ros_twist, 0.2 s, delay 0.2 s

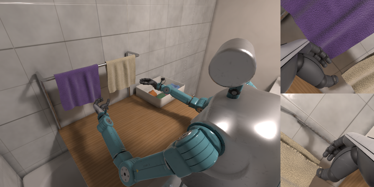R 733 -154 256, 58 81 8, 81 -58 -5, 32, tips 15 24 124, 21 70 125, 4 72 126. L 711 199 250, 52 -85 8, -86 -51 5, 34, tips 15 -22 124, 21 -71 125, 4 -71 125. Base. Camera -27 539 762, 64 -57 -51, -67 -74 -1

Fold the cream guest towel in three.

right_twist: {linear: {x: 0.009, y: 0.003, z: -0.001}, angular: {x: 0.00, y: 0.00, z: 0.00}}
right_gripper: {position: 0.034}
right_thumb: {thumb_x: 0.000, thumb_y: 0.000, thumb_z: 0.000}
right_index: {index_x: 0.000, index_y: 0.000, index_z: 0.000}
right_middle: {middle_x: 0.001, middle_y: 0.001, middle_z: -0.006}
left_twist: {linear: {x: 0.009, y: -0.004, z: -0.004}, angular: {x: 0.00, y: -0.01, z: -0.03}}
left_gripper: {position: 0.035}
left_thumb: {thumb_x: 0.000, thumb_y: 0.000, thumb_z: 0.000}
left_index: {index_x: 0.000, index_y: 0.000, index_z: 0.000}
left_middle: {middle_x: 0.000, middle_y: 0.000, middle_z: 0.000}
cmd_vel: {linear: {x: 0.000, y: 0.000}, angular: {z: 0.00}}
